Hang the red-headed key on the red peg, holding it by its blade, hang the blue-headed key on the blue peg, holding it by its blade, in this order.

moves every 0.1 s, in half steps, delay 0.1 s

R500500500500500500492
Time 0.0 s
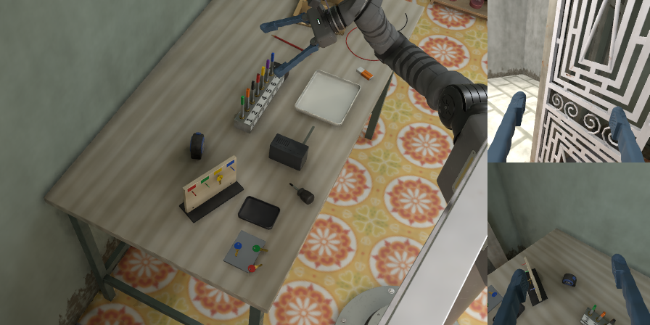C555 R516767524414550488475479595124e609801566 L615818257401507491491497600124e686855335

R500512487
R501532467498500499479
R502558437495502493500
R503580414492504488487
R505594396487508481500
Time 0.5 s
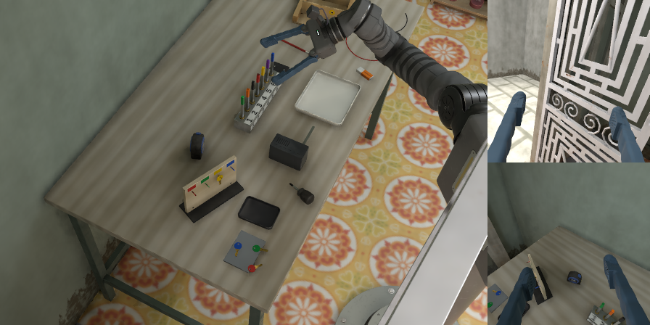C555 R516776514416552488476482595090e609802566 L615818257401507491491497600124e686855335

R506600389485508477488e486430517
R506590399485508477500e485396521
R505572421487508481500e480414512
R505556440489508485500e462474492
R503548446489506485500e443538469
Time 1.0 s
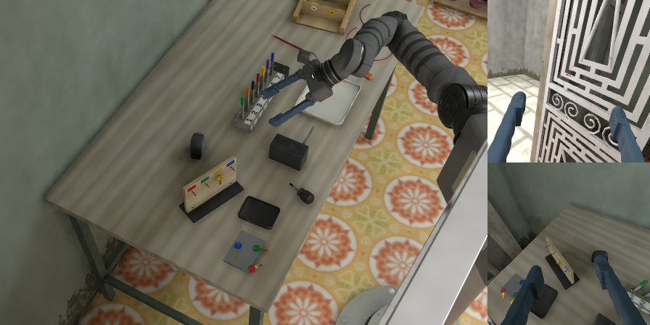C555 R517794494423563489482495598078e605786569 L615818257401507491491497600124e686855335

R502558432488506483488e423568449
R503574412488508480500e407578431
R504588394486512476487e399578415
R506596386485514474500e404574406
R507598384486514473487e415566402
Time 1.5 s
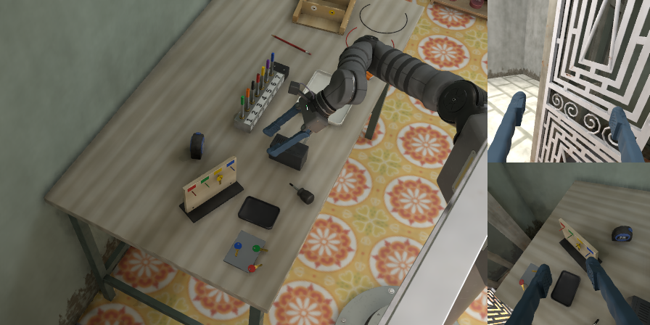C555 R518809477432572487488507599053e589799558 L615818257401507491491497600124e686855335

R509598385488514474500e426562401
R507598387486516473487e438558400
R508600390487518471500e448554400
R506602391487520471493e456552399
R506604391489520470500e466552400
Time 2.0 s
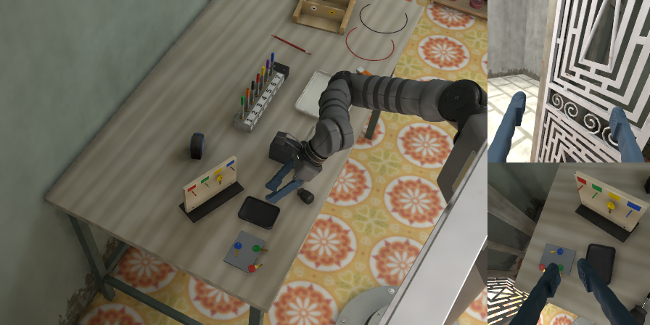C555 R520834450449585487506518598020e571815531 L615818257401507491491497600124e686855335

R508606395488524467500e476552400
R509610398488526464500e483550401
R508606411490526466500e494546412
R507596431492520472500
R506576455494514482500
